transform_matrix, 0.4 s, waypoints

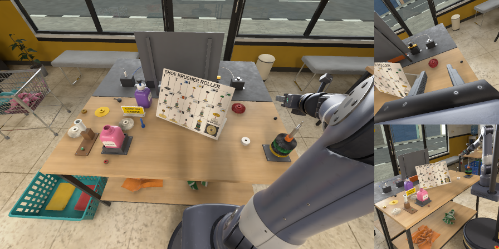R 523 -228 320, 83 -1 -56, -5 -100 -5, 52. Base. Head 2 50. Camera 18 156 733, 65 3 -76, 4 -100 0
matrix: 0.557 -0.049 0.829 0.523 -0.072 -0.997 -0.010 -0.228 0.828 -0.054 -0.559 0.320; gripper: 0.052
base: 0.000 0.000 0.000
head: 0.041 0.865

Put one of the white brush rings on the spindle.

matrix: 0.413 -0.445 0.795 0.539 -0.442 -0.861 -0.252 -0.150 0.797 -0.247 -0.552 0.295
